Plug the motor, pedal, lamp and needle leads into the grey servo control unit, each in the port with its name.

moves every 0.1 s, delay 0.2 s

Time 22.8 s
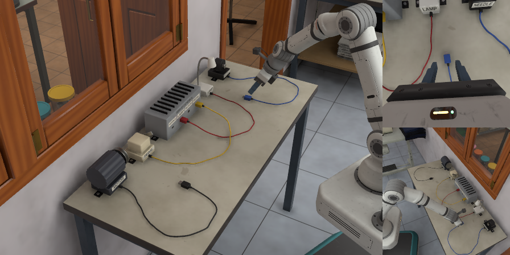C537 R555778680457587523547500589044e623668607

R495515505500497500500
R493522506499497500500
R492523506500497500483
R494521504
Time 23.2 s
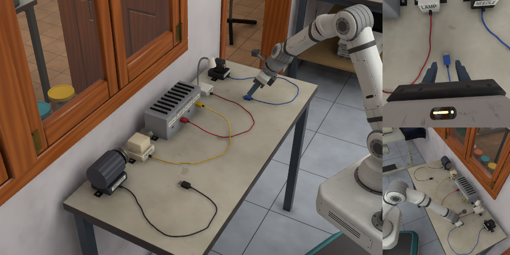C537 R554783682456587521544500590044e620671611

R495515503
R498508501500500500500
hold
hold
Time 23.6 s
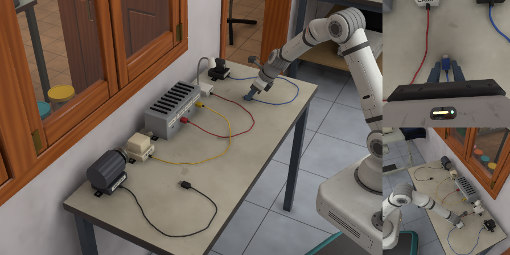C537 R552789683456587521543500590027e617675615

R500499500500500500473
hold
hold
R500500499
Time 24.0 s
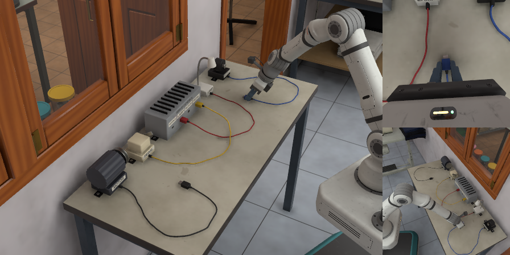C537 R552789683456587521543500591019e617675615

hold
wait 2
R498492498
R496483496
R492474492
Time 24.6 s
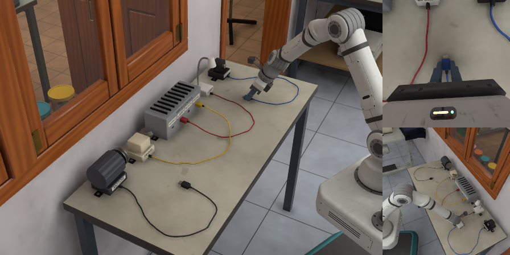C537 R551789683456587521543500590019e617675614

R489472487
R481474478500501500500
R475478470
R468484462500501500500
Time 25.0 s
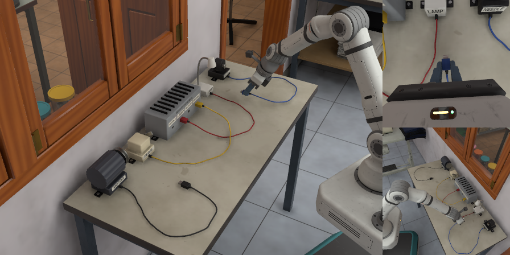C537 R547778678456587521543500590019e618670607

R466489458500501500500
R465493456500501500500
R465496456499501500500
R465498457499502500500
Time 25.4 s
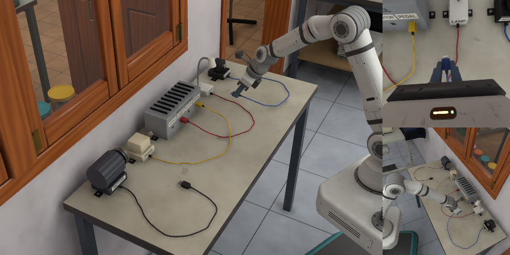C537 R534773661457587522544499590019e615667598

R465498457
R465498456
R465499456500501501500
R464501457500502501500
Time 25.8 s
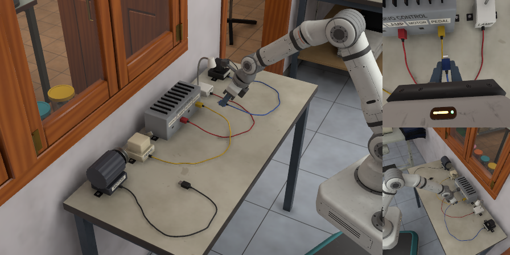C537 R520773644457588522546500589019e609667590

R463501457
R463502458500501500500
R463503459500501500500
R463505463
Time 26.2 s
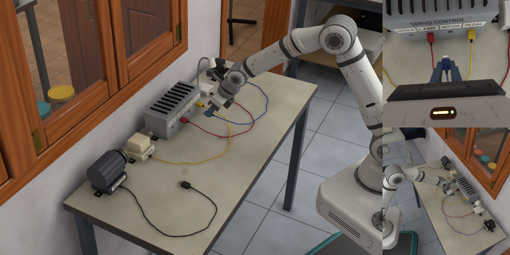C537 R505773627457587523548500588019e601669584

R463507469499501500500
R467511481
R472515493
R479515502
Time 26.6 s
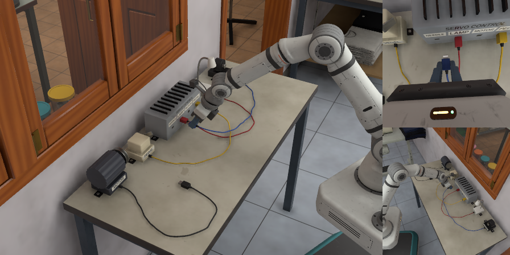C537 R491776614458588523549500587019e592675579

R485512505
R493507504
R498503502
hold
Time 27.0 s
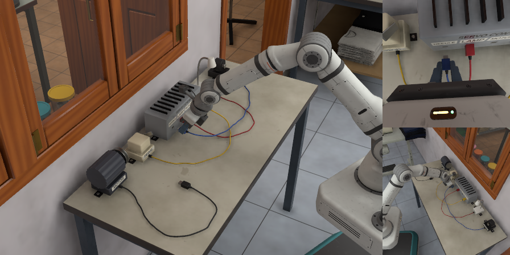C537 R484781615458588523549500587019e586681581

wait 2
R495498503
R491497505
R488499507
R490502506
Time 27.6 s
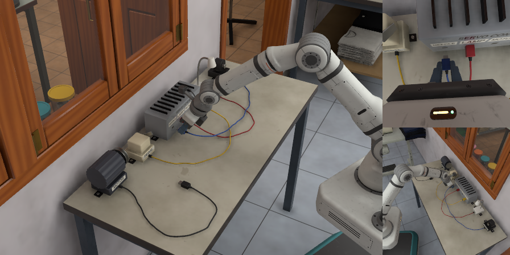C537 R483781616458588523549500587019e585682581

R490501506
R491500505
R493500504
R494500503
